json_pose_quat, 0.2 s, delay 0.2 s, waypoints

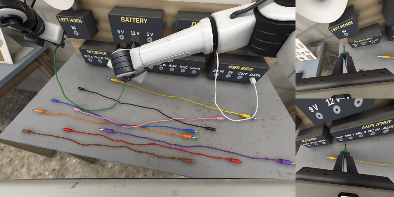R 577 81 94, 68 8 -73, -29 -88 -37, 13. L 611 357 219, 67 26 -69, -2 -93 -37, 13. Base. Head 0 54. Camera 143 0 480, 59 0 -81, 0 -100 0
{"right": {"position": [0.577, 0.081, 0.094], "rotation": [0.124, -0.906, 0.206, -0.349], "gripper": 0.013}, "left": {"position": [0.611, 0.357, 0.219], "rotation": [0.172, -0.917, 0.077, -0.352], "gripper": 0.013}, "base": [0.000, 0.000, 0.000], "head": [-0.001, 0.936]}

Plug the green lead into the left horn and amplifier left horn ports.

{"right": {"position": [0.611, 0.104, 0.067], "rotation": [0.165, -0.909, 0.155, -0.349], "gripper": 0.000}, "left": {"position": [0.650, 0.350, 0.214], "rotation": [0.164, -0.909, 0.151, -0.352], "gripper": 0.000}}
